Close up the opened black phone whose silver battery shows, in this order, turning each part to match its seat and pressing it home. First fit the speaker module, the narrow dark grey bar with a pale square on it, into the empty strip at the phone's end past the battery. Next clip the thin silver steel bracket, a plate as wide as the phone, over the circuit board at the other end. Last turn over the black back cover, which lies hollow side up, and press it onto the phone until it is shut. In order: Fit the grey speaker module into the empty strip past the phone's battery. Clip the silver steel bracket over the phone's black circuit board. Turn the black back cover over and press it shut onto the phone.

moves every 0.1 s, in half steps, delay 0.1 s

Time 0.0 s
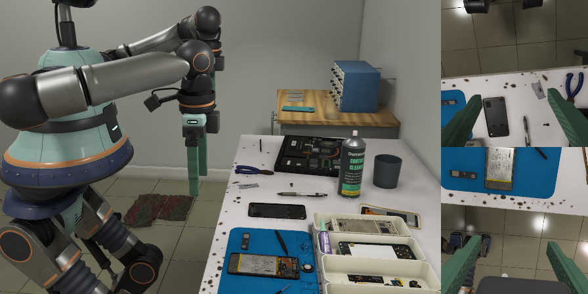C520 R488586429500600500487500401080e422538406 L492574526501600499514501599080e477526595

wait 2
R503502506503502499500
R506508515507506499500
R509512525511510497500
R512516536515514497500
R515520544520520497500
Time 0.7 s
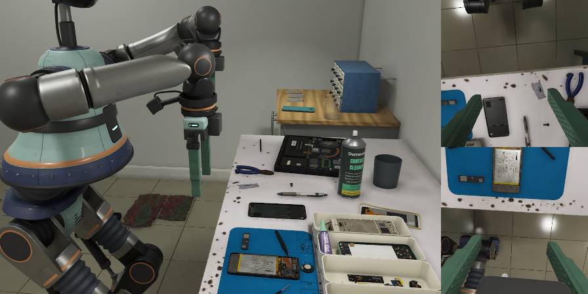C520 R490589434502600508480508402080e422540407 L491573526501600499514501599080e477526595

R518522555526526498500e506506501
R522522564532530499500e504508500
R525518572537536499500e504510500
R525518580539542503500
R527514585545548509500
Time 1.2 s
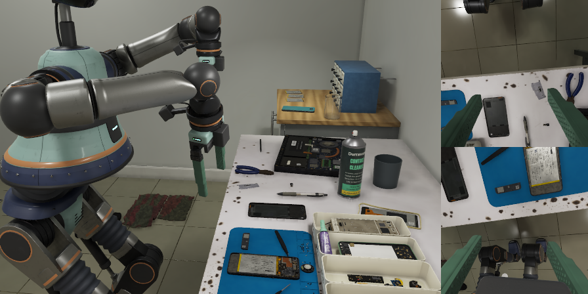C520 R496594452509593536451535420080e424542407 L491574526501600499514501599080e477526595

R530508587550552513500
R533502586554558518500e503516499
R537498583557564524500
R542494577562570533500
R549492565567574541500
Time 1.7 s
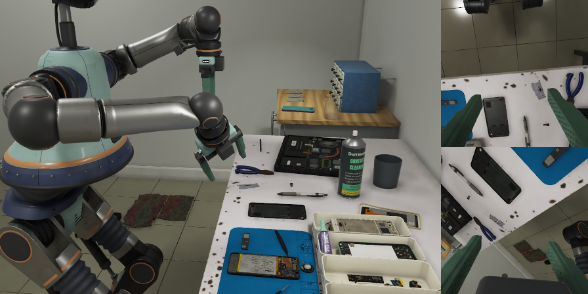C520 R505595475523569569413546483080e426548407 L491573526501600499514501599080e477526595

R557490551570578547500
R561494535573580555500
R566504517576582561500
R566518495577584564500
R564534473578586570500
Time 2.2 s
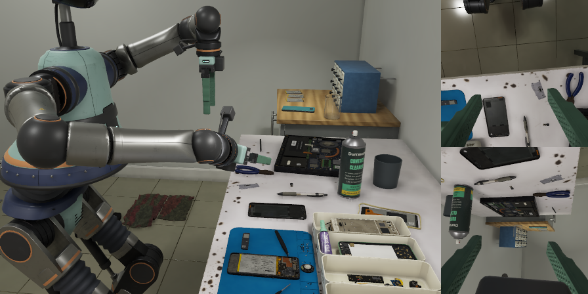C520 R522596482554537576425480563080e427557407 L492573526501600499514501599080e477526595

R559554454581590573500
R548574440579590572500
R532594429578592574500
R514608423576594573500
R500612432577596571500e507528508
